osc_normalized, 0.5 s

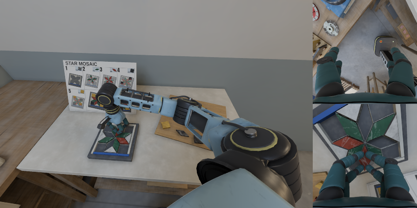R 513 -143 919, 0 0 -100, 91 41 0, 2, tips 19 -9 130, 19 9 130, -19 9 130, -19 -10 130. L 353 442 1158, 0 0 -100, 0 -100 0, 112, tips 19 66 131, 19 -66 131, -19 -66 131, -19 66 131. Base. Head -40 44. Camera 116 -51 1442, 55 -46 -70, -64 -77 0

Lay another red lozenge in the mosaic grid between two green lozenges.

[0.008, -0.002, -0.058, 0.000, 0.000, 0.000, 1.00, 0.000, 0.000, 0.000, 0.000, 0.000, 0.000, 0.000, 0.000, 0.000, 0.000, 0.000, 0.000, 0.000, 0.000, 0.000, 0.000, 0.000, 0.000, -1.00, 0.000, 0.000, 0.000, 0.000, 0.000, 0.000, 0.000, 0.000, 0.000, 0.000, 0.000, 0.000, 0.000, 0.000, 0.000, 0.000, 0.000]
